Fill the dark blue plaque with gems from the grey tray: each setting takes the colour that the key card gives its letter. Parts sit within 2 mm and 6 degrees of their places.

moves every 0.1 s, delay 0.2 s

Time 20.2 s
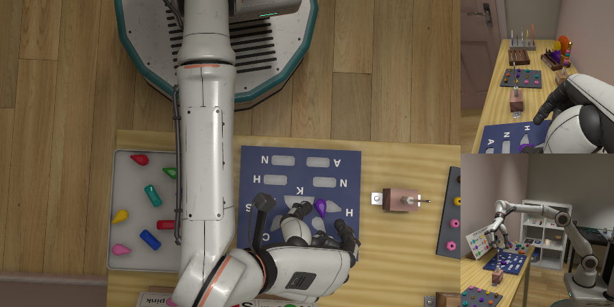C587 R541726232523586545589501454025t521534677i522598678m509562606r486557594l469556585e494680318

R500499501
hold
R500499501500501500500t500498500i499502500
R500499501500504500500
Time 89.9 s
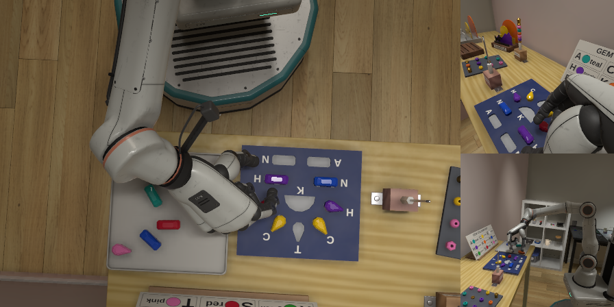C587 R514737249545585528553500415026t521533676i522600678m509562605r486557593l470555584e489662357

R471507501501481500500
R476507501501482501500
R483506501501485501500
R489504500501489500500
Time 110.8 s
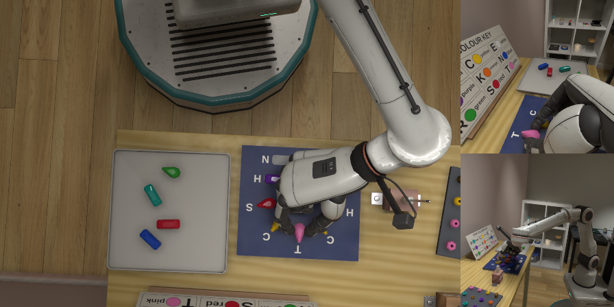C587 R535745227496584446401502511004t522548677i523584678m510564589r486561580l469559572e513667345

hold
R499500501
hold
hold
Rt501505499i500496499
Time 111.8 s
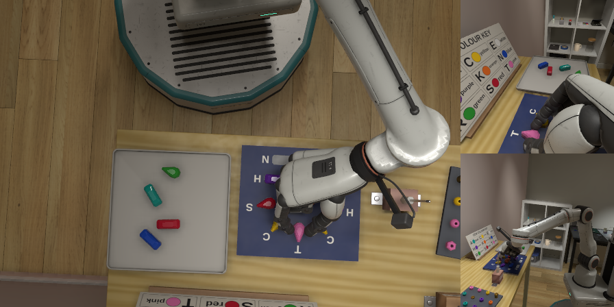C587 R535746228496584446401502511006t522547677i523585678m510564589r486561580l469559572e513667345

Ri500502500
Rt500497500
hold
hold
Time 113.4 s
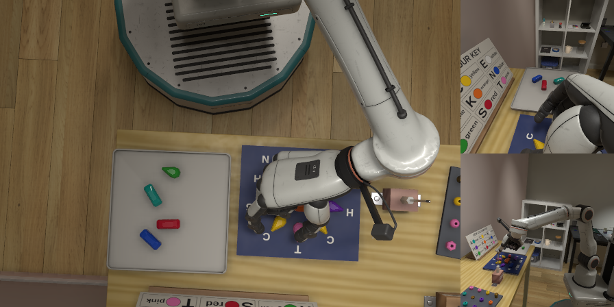C587 R522737227490584447402502521031t521529677i521604678m509560600r486557590l470555580e510666346

R447503495501518501500m500501501r500500501
R447504495501517501500l500501502
R447506495501517501500
R447506496500516501500
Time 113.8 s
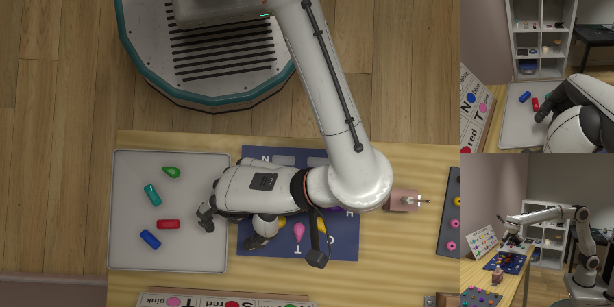C587 R500737225478585452410502544033t521528677i521605678m509561605r486557593l470554583e507668340

R451506496500514501500
R457505497501512501500
R466505498501509500500
R477503499500506500500
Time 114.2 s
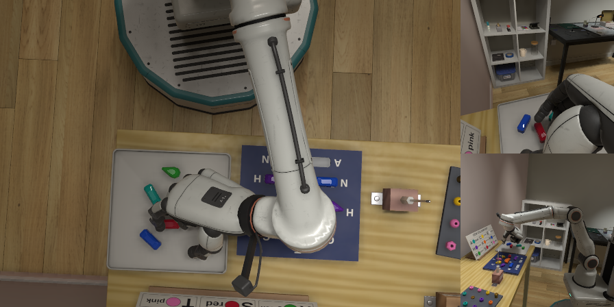C587 R477740223468585459422501563033t521528677i521605678m509562605r486557594l469555584e503671332

R488501500
hold
hold
R500499501
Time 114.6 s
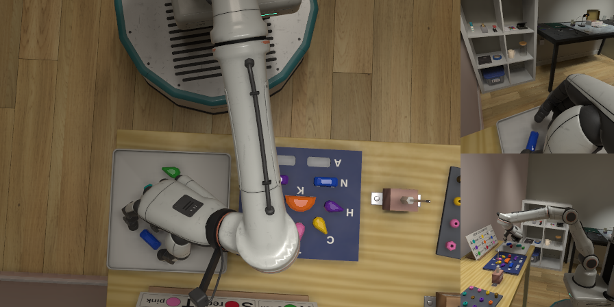C587 R466742223464586463429501570033t521528677i521605678m509562605r486557594l470555584e500673327

hold
R500500501t500503500i500498500
R500503501t500507499i500494499m500500498r500500498l501501498
R500506500t500502500i500498500m499500500r499500500l501500500
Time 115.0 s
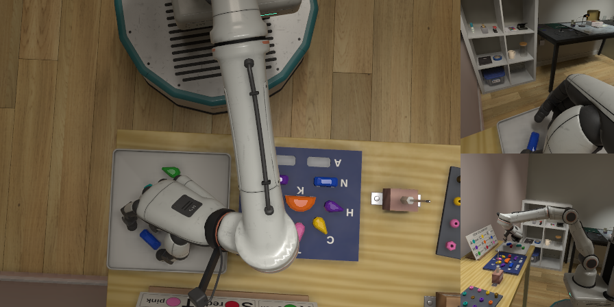C587 R466742223464585463429500570033t521528677i521605678m509562605r486557594l470555584e500673327

R500508500i500499500m500500501r500500501
R500509501500501500500r500500501
R500509501
R500507501
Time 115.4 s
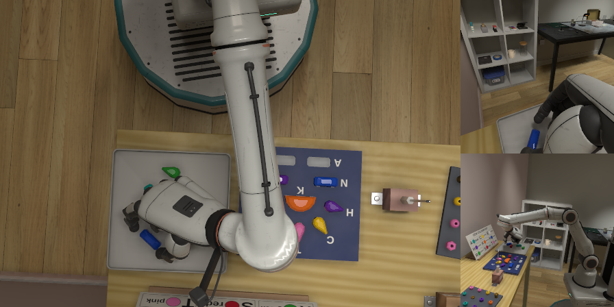C587 R466745222463585463429500571029t521531677i522602678m509562605r486557594l470555584e500674327

R500504501
R500501501
hold
Rt500504500i500497500
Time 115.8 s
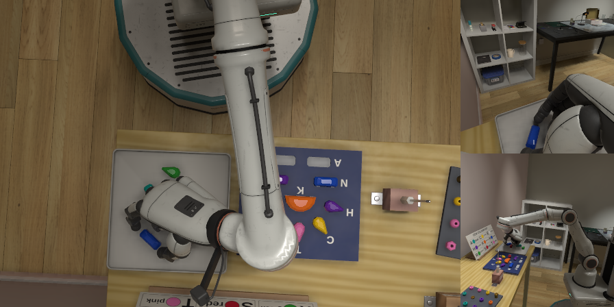C587 R466748222463585463429500571030t521531677i522602678m509562606r486557594l470555584e500674326

Rt500506500i500495500
Rt500506500
Rt500505500i500495500
Rt500501500i500499500
Rt500504499i500495499m500500499r500500499l500500499
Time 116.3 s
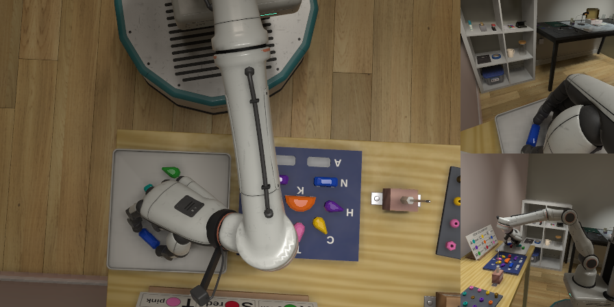C587 R466748223463585463429500571022t521536677i522598678m509562606r486557594l470555584e500674326

Rt500508498i500492498m500499495r500500496l500501497
Rt501509498i501490498l501501496
Rt501510498i501490498m500500495r500500496l501501496
Rm500500495r500500496l501501496
Rr500500496
Rm500500496r500501496l500501497
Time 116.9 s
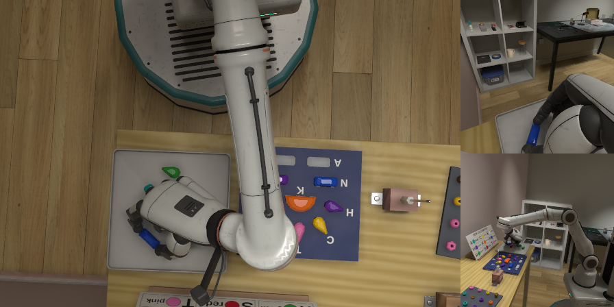C587 R466748222463585463429500571020t521537677i522597678m509561600r486557590l470556580e500674326

Rm500500496r500501496l500501497
hold
Rm500500496r499501496l500501497
hold
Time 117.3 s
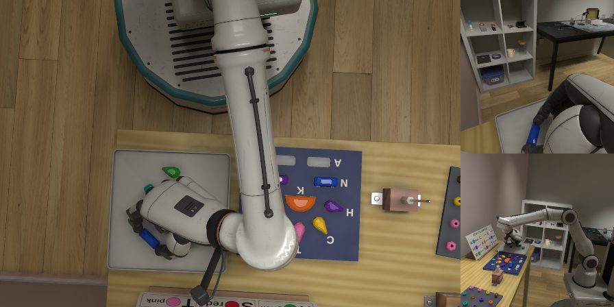C587 R466748222463585463429500571020t521537677i522597678m509561595r486558585l470558576e500674326

Rm500501497r499501497l500501498
R500499501
Rm500502498r500502499l500501499
hold
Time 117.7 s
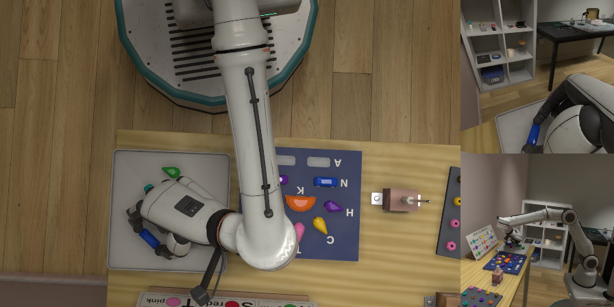C587 R466748223463585463429500571021t521537677i521597678m509562590r486559580l469559573e500674326

hold
R500496501
R500493501
R500488501
R500485501
R505484504500498500500
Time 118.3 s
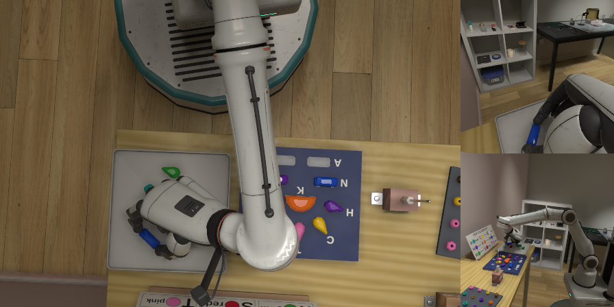C587 R466747223463585463429500571021t521537677i521597678m509564589r486560580l469560572e500674326

R512485509500496500500
R523487516500494501500
R533491522500491500500
R540495527500488500500
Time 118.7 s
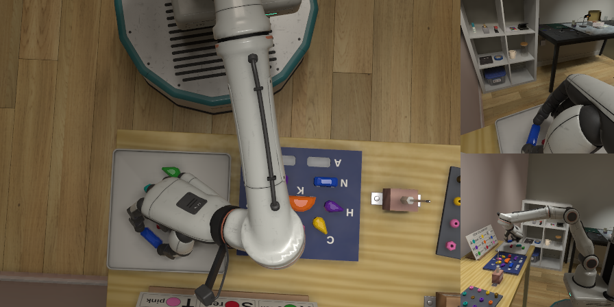C587 R469741224465585462427500569021t521537677i521597678m509564589r486560580l469560572e501672330

R542498529500487500500
R544500529500485500500
R544500529501483499500
R542500529501483499500
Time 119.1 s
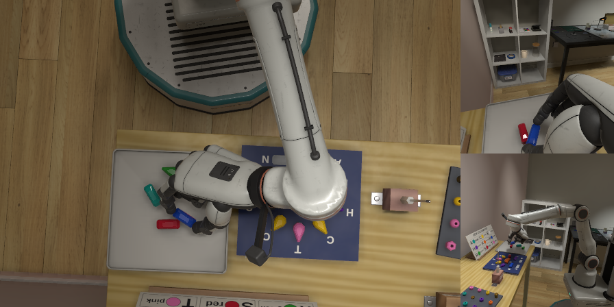C587 R485738234471585456417500556021t521537677i521597678m509564589r486560580l469560572e503666344

R543501529501483499500
R544502529501483499500
R542503528501485499500
R539504526501487499500
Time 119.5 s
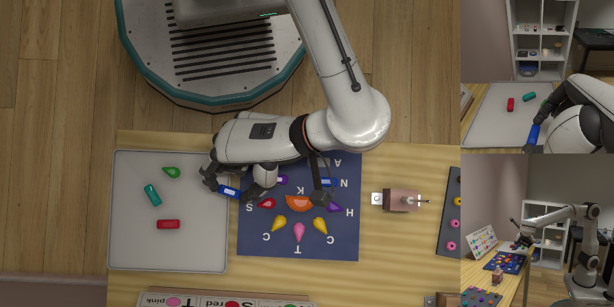C587 R505739246482585450405499532021t521537677i521597678m509564589r486560580l469560572e501661359

R536505522500489499500
R526505516500493499500
R517504511501495499500
R507503505
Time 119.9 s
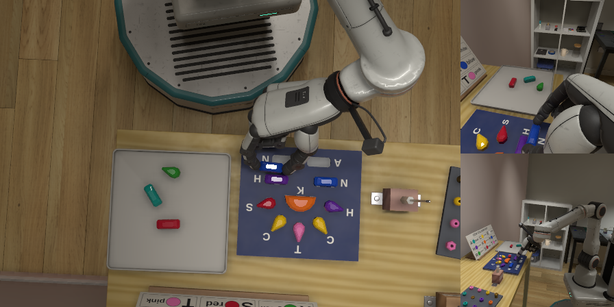C587 R523740257492585448401499513021t521537677i521597678m509564589r486560580l469560572e498660368

R501502501
hold
hold
hold
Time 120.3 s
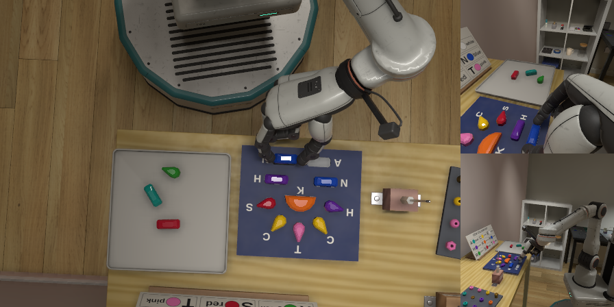C587 R528742260495585448400500509021t521537677i521597678m509564589r486560580l469560572e498660368

R499501500501500499500t499510498r500501499
R499503500
R499504500
R499505500
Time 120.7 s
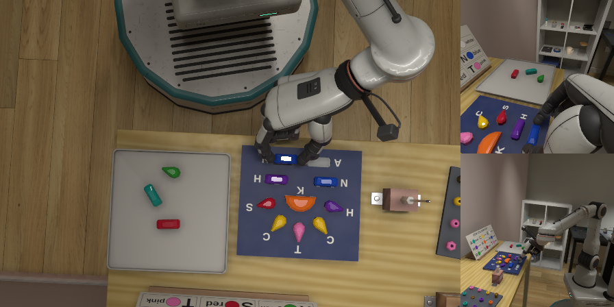C587 R528743260496586449400501509021t521537677i521597678m509564589r486561580l469560572e498660368

R499505500
R499504500t502510498
R499503500
R499502500
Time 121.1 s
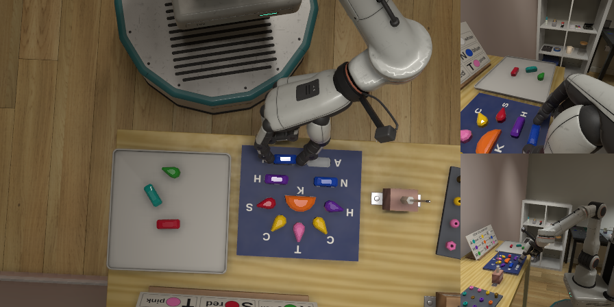C587 R528745260496586449400500509021t520537677i521597678m509564589r486561579l469560572e499660368

hold
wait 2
R500499500500501500500
hold
R499500500500501500500
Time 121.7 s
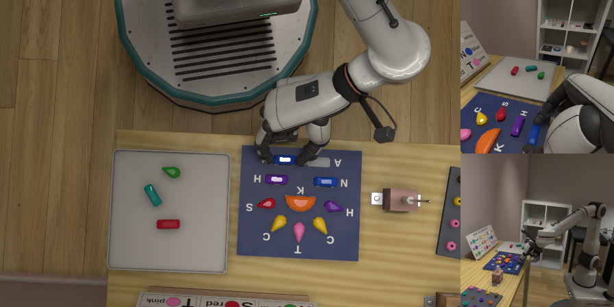C587 R528746260496586449400500509021t521537677i521597678m509564589r486561579l469560572e499660367

hold
hold
hold
hold
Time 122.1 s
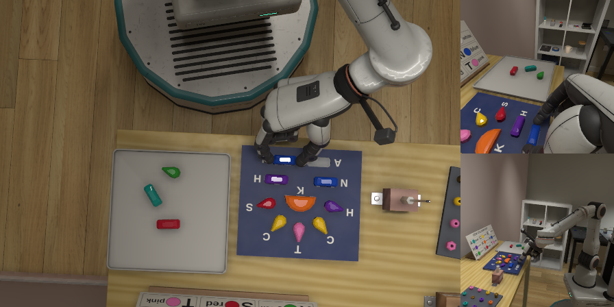C587 R528746260495586449401500510021t521537677i521597678m509564589r486561579l469560572e500660367

R499498501
R499499501
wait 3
Rt501507499i501493499
Rt500502500i500498500
Rt500499500i500501500
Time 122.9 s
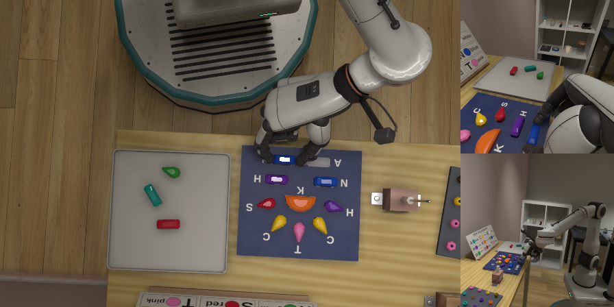C587 R528746260495586449401500510022t521537677i521597678m509564589r486561579l469560572e499660367

Rt500499500i500501500
Rt500498500i500502500
Rt500498500i500502500
Rt500496500i500504500
Rt500496500i500502500m500499507r500498506l501497504
Rt501497500m500499508r500498505l500498504
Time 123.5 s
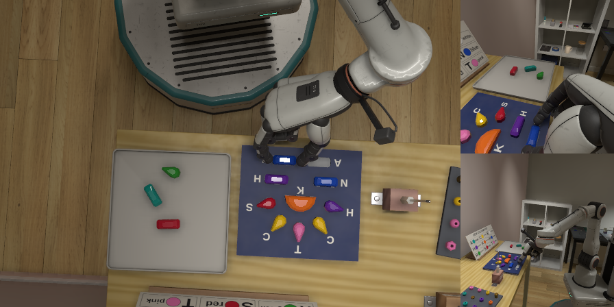C587 R528746260495586449401500510025t520535677i521599678m509564589r486561579l469560572e499660367

Rm500499508r500497510l500499506
Rm499500509l500499503
R499497500m500500503r500500505l502497505
R499494500m500500503r500500503l502498505
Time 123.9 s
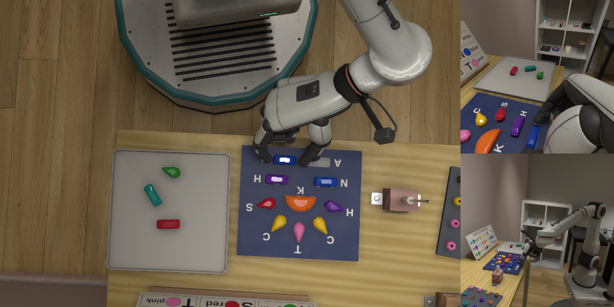C587 R528746260495586449401500510029t521531677i521602678m509562597r486558586l469558577e499660367

R499489500m500500503r500500503l501499505
R499486500500501500500t500498500i500502500
R495484499500503500500t500497500i500503500m500500503r500500502
R490485497500505500500m500500502
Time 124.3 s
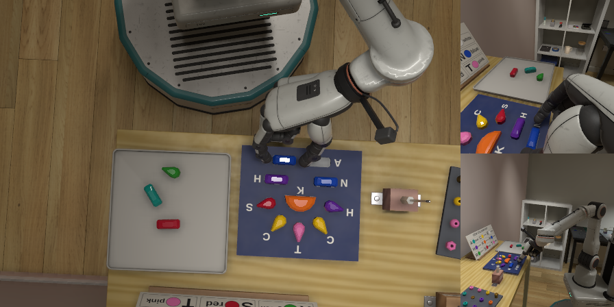C587 R528743260495586449401500510029t521531677i521602678m509562602r486557592l470555583e499660368

R481489495500509500500
R473492492500513500500
R464496489500517500500
R457498487500519501500
